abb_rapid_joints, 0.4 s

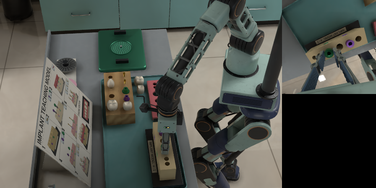R joints -63 33 1 87 0 59 56, 272 489 112, 0 0 -100, 14 -99 0, 30. Torso joints 331. Camera 155 1427 1318, 15 -69 -71, -98 -21 0
MoveAbsJ [-63.2,32.9,0.6,87.5,-0.5,59.4,55.7], vmax, fine, tool0;
g_MoveTo 29.8;
Set_torso [330.8];

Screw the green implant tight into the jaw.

MoveAbsJ [-72.1,32.9,-11.8,88.1,7.1,58.9,100.8], vmax, fine, tool0;
g_MoveTo 0.2;
